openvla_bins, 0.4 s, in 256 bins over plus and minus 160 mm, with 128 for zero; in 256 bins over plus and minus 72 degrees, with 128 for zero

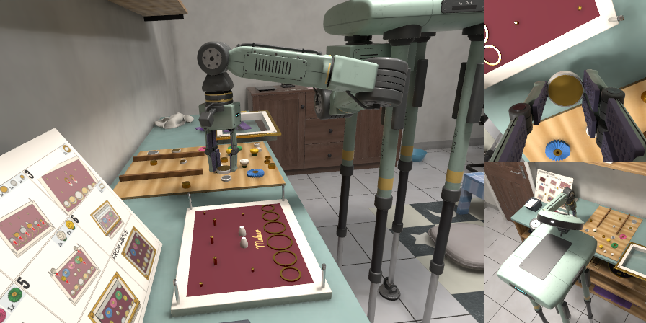R -45 4 765, 5 94 35, -93 -8 35, 37. Base. Camera 383, -5 -94 -35

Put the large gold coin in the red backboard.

173 146 75 127 101 119 67 128 128 128
